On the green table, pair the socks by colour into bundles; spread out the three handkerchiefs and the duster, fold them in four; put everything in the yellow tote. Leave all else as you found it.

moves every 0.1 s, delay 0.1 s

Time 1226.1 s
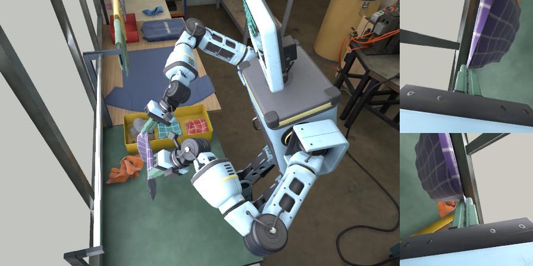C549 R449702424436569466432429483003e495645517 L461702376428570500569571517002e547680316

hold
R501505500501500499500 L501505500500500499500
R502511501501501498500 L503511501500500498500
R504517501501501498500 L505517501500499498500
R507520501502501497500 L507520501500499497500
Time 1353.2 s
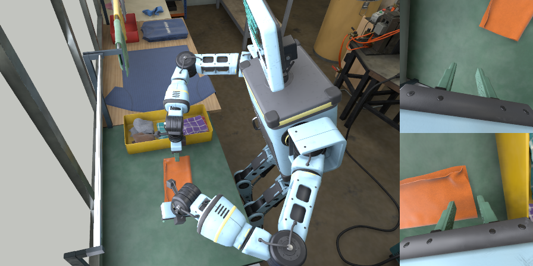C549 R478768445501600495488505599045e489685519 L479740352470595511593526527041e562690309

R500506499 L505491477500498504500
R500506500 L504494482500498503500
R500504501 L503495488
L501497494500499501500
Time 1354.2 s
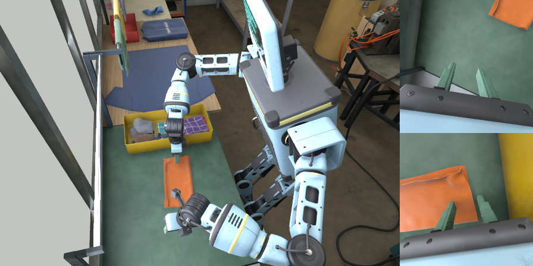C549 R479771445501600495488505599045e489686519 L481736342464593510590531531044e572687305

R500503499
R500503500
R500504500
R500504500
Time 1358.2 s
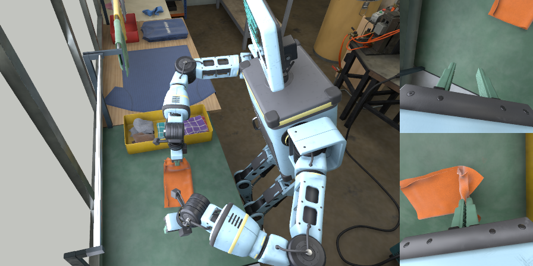C549 R480756426500600498488502599003e488680501 L481736342464593510590531531044e572687305

R501495477
R502499478
R502502478
R501506478
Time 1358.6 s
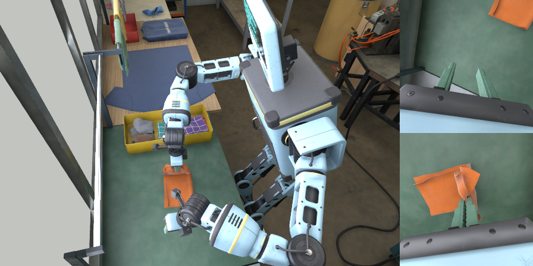C549 R481754416500600499488501599003e489681491 L481736342464593510590531531044e572687305

R501508477
R501510477499500501500e507505477
R501511478
R501511479499500500500
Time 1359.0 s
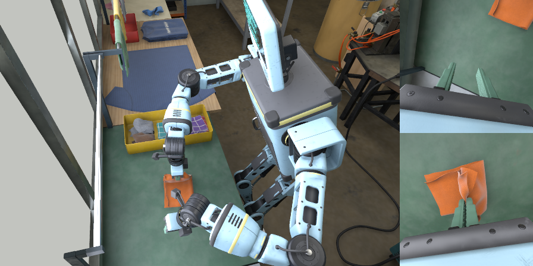C549 R482757406500600499488501599003e492683481 L481736342464593510590531531044e572687305

R501511480
R501512481
R501513481
R502514483
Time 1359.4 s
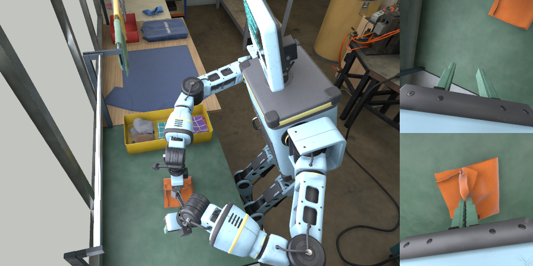C549 R482762397500600498488502599003e497688472 L481736342464593510590531531044e572687305

R501513486499500501500
R501511490
R500508493
R500504496
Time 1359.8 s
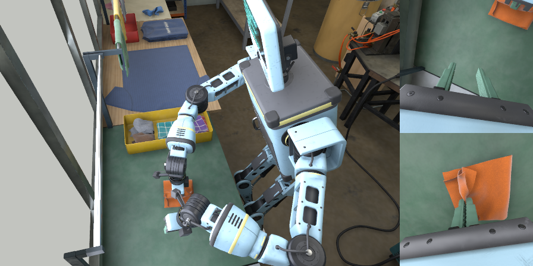C549 R483767391500600497488503599003e501692465 L481736342464593510590531531044e572687305

hold
hold
hold
R500501498499500499510
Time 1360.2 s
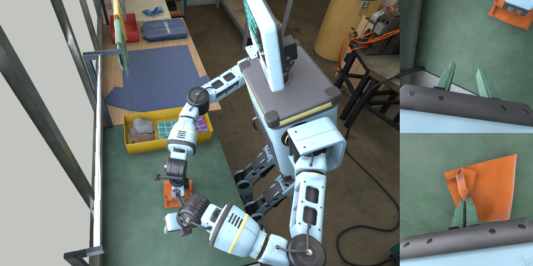C549 R483768390500600497488503599003e502693464 L481736342464593510590531531044e572687305

R501501495497500499519
R503501491495500499500
R503501489494500499500
R504501487493500499500
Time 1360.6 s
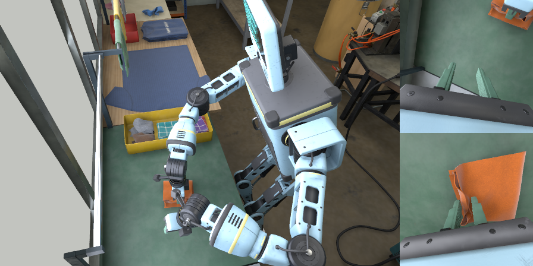C549 R484769387501600492488508599022e502694464 L481736342464593510590531531044e572687305

R504500485492500499504
R505500486492500499500e499500502
R504500488493500500500
R503500491495500500500
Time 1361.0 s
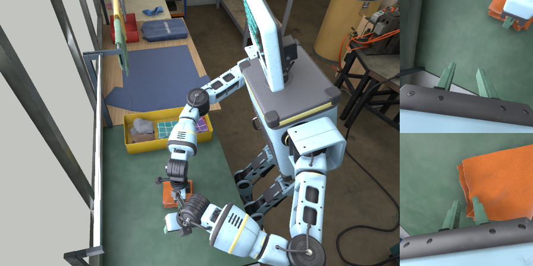C549 R486769381503598481489520597026e502695464 L481736342464593510590531531044e572687305

R503500493496500499500
hold
hold
hold
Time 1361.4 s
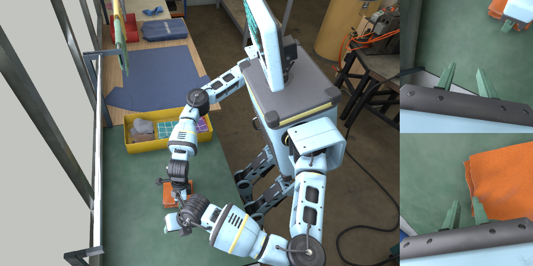C549 R487769379503597476489524596026e502696465 L481736342464593510590531531044e572687305

R501495498
R501489497499500501503
R501483497
R500481500500500500504
R499481507502500500500
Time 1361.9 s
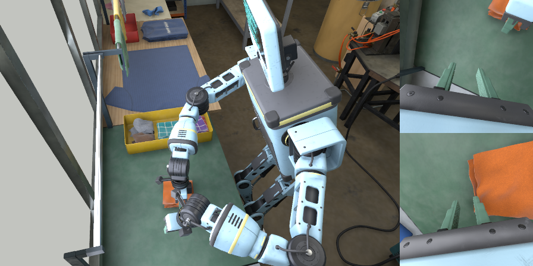C549 R487765378503597475489525596029e501694465 L481736342464593510590531531044e572687305

R497483516505500501505
R495486524507501501500
R494488530508501500503
R495493531507501500500e490487518
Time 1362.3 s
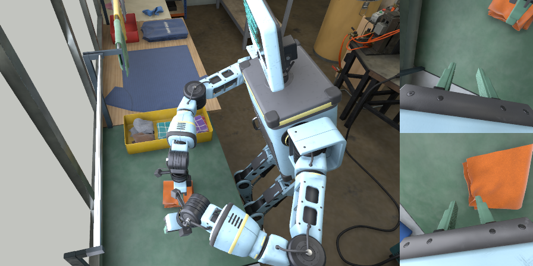C549 R486757384501598481489519598038e498688469 L481736342464593510590531531044e572687305

R495497529506501500504
R495500528504501500500
R495502528504501500500
R495503526
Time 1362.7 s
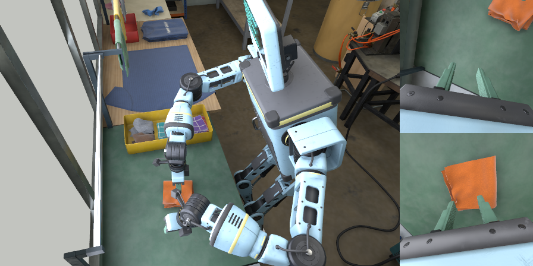C549 R483755397501599490490510599045e494684477 L481736342464593510590531531044e572687305

R496503523503501500503
R497503518
R498503513502500500500
R499502507
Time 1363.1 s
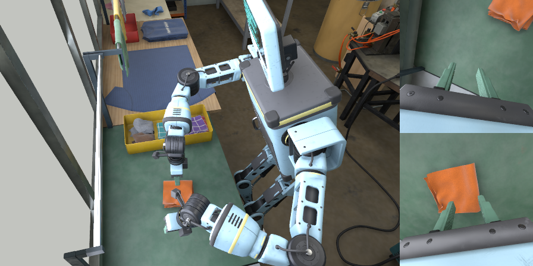C549 R481756407500600493492507599048e491684485 L481736342464593510590531531044e572687305

hold
hold
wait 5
R500504501e500499499
R500509501e500501499
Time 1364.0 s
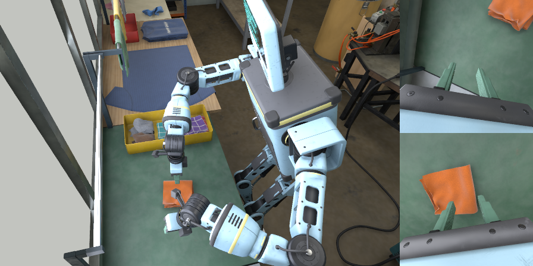C549 R481757409500600495491505599048e491684486 L481736342464593510590531531044e572687305

R499514502500501500500
R499518502
R499519503500501500500
R500519502
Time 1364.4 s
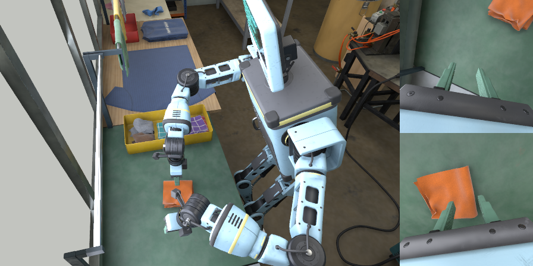C549 R481762410500600495492505600048e491686486 L481736342464593510590531531044e572687305

R500515502
R500511501
R500505501500501500500
hold
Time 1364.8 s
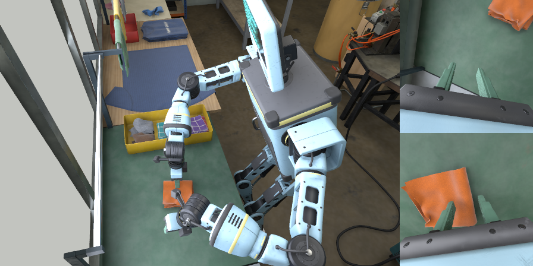C549 R481769410500600495493505600048e492690486 L481736342464593510590531531044e572687305

R500500500
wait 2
R500501500
R500503500
R500504500
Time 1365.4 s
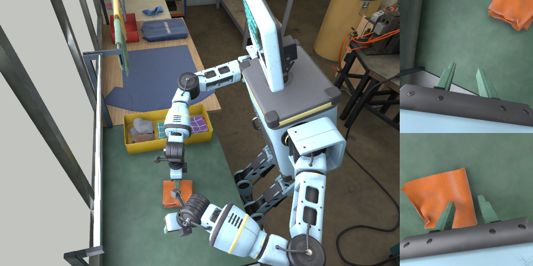C549 R481770410500600495494505600048e492691486 L481736342464593510590531531044e572687305

R501503500
R500503500
R500503499
R500503499
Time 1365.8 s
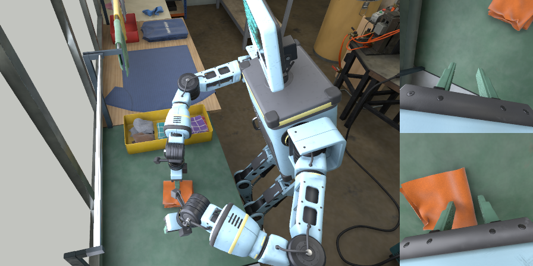C549 R481771410500600495494505600048e492692486 L481736342464593510590531531044e572687305

R500503500
R500503500
R500503500500500500494
R500503499
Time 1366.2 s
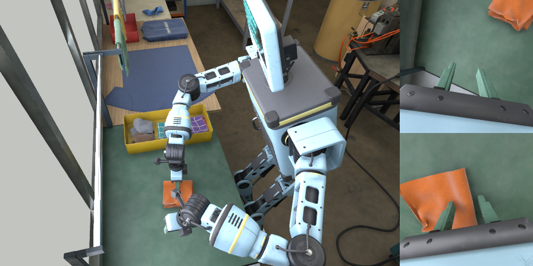C549 R481772410500600495494505600048e492692485 L481736342464593510590531531044e572687305

R500503497500500500495
R500503497
R500503497500500500495
R500503497
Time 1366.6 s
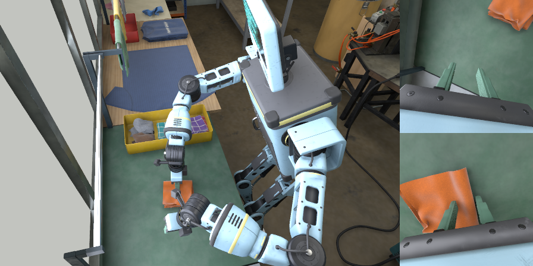C549 R481773409500600495494505600038e493693484 L481736342464593510590531531044e572687305

R500503497500500500495
R501503497
R501503497501500500495
R501503497
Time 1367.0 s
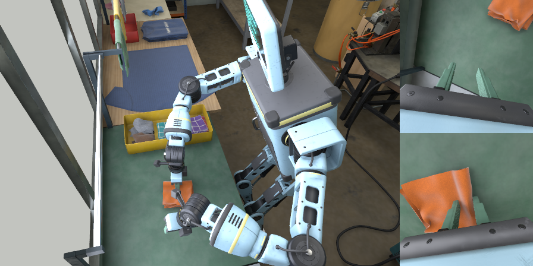C549 R481773408500600494493506600028e493694483 L481736342464593510590531531044e572687305

R500503497501500500495
R500503497
R500503497500500500495
R501503497
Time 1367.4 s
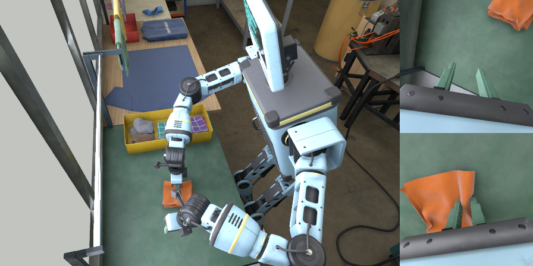C549 R481773407500600495493505600018e494694481 L481736342464593510590531531044e572687305

R501503497500500500493
R501503496500500499493
R501503497
R501503498500500500500
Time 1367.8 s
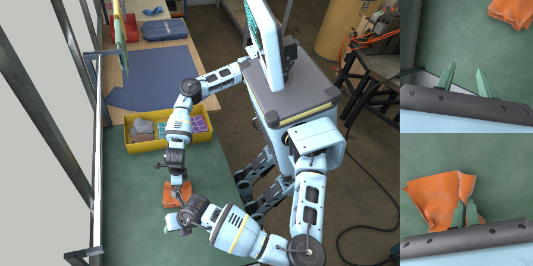C549 R481773405500600495493506600006e494694480 L481736342464593510590531531044e572687305

R500502499
hold
R500503499
hold
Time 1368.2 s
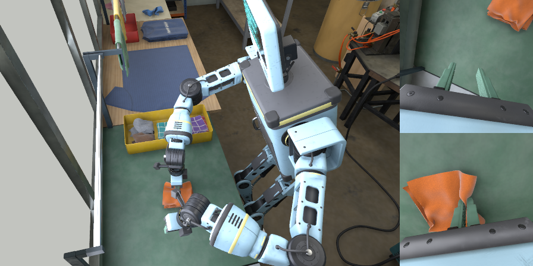C549 R481773405500600495493505600005e494694480 L481736342464593510590531531044e572687305

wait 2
R500496500
R500491500501500500500
R500484501501500500495
R501479501501499500500
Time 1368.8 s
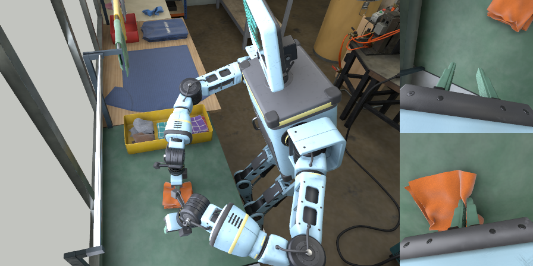C549 R481772405500600495493505600005e494693480 L481736342464593510590531531044e572688305

R500474502502499500500
R501472503502499500500
R501471504502499500500
R500471505e497480504
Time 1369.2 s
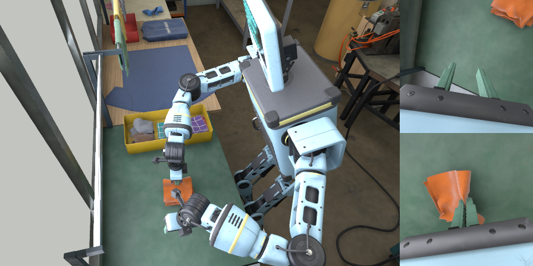C549 R481761405500600497492503600004e493687481 L481736342464593510590531531044e572687305

R499468507501498499500e496478507
R499467510501497499500
R500469512501497500500
R498469515501497500500
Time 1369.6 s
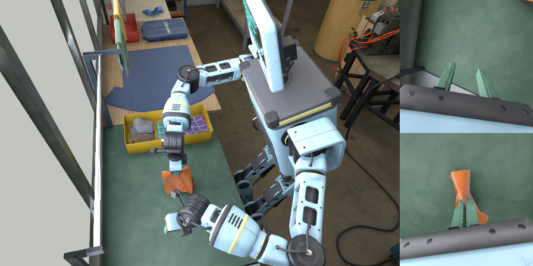C549 R481749408500600499490501599004e491679484 L481736342464593510590531531044e572688305

R498475517
R497481518501498500500
R497490519501497500500
R498496520500497500500e498493520
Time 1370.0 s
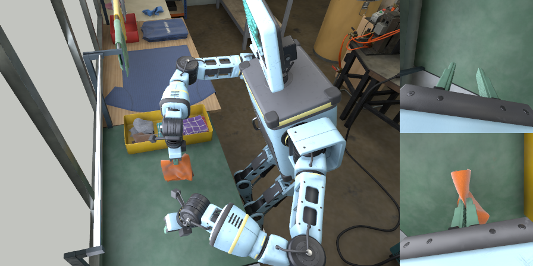C549 R480736416500600500486500599004e489673492 L481736342464593510590531531044e572688305

R497499523500498500500
R496500525500498500500
R496502528500497499500
R495501530
